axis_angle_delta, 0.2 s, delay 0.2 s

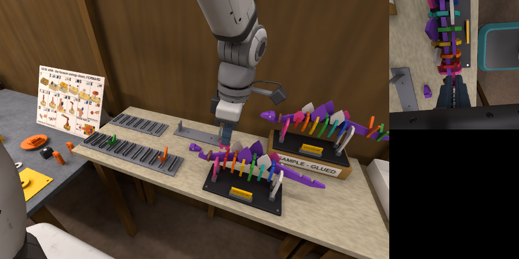R 470 -122 167, 0 2 -100, -100 -3 0, 4. Base. Camera 109 -178 471, 74 29 -61, 37 -93 1

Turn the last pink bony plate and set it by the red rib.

position: -0.3 -0.8 -1.1; rotation: -0.27 0.26 -0.93 1.7; gripper: 0.0
base: 0.0 0.0 0.0
